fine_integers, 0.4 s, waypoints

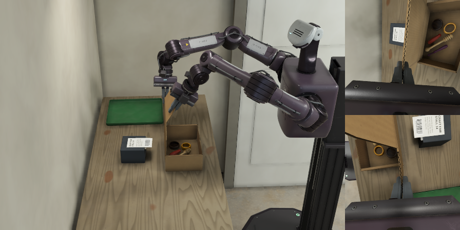R 659 -174 196, 2 31 -95, 100 0 2, 2. L 617 72 288, 54 -7 -84, -84 -6 -53, 2. Base. Camera 555 1724 1241, 3 -86 -51, -100 -3 -1
65863,-17446,19591,-20534,-20649,-3481,230,61720,7243,28766,-19659,18892,-6423,229,0,0,0

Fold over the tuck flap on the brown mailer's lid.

65726,-17397,19612,-20511,-20557,-3399,12,60337,7184,27609,-17248,16877,-8765,39,7,-14,4
